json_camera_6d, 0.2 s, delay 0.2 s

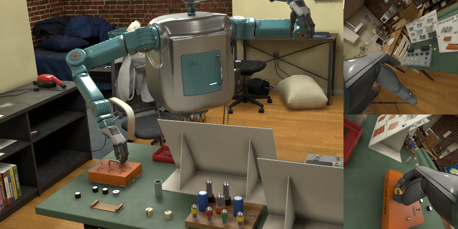R -207 180 1894, 6 95 31, 56 23 -80, 18, tips 16 29 124, 24 62 125, 6 64 125. L 533 -336 1952, 6 95 31, -41 -26 88, 96, tips 15 12 123, 21 -106 124, 4 -106 125. Base. Camera 807, -6 -95 -31
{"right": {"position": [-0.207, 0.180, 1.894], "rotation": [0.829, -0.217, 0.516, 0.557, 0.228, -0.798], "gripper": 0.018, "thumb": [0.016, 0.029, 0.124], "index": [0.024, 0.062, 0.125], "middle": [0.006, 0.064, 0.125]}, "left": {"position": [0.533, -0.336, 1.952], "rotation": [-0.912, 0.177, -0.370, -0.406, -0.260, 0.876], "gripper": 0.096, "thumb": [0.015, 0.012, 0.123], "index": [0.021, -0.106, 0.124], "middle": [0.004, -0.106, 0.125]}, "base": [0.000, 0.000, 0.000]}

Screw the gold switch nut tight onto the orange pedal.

{"right": {"position": [-0.209, 0.171, 1.892], "rotation": [0.755, -0.244, 0.609, 0.654, 0.202, -0.729], "gripper": 0.022, "thumb": [0.016, 0.027, 0.124], "index": [0.024, 0.064, 0.125], "middle": [0.006, 0.066, 0.125]}, "left": {"position": [0.533, -0.336, 1.952], "rotation": [-0.912, 0.177, -0.370, -0.406, -0.260, 0.876], "gripper": 0.096, "thumb": [0.015, 0.012, 0.123], "index": [0.021, -0.106, 0.124], "middle": [0.004, -0.106, 0.125]}, "base": [0.000, 0.000, 0.000]}
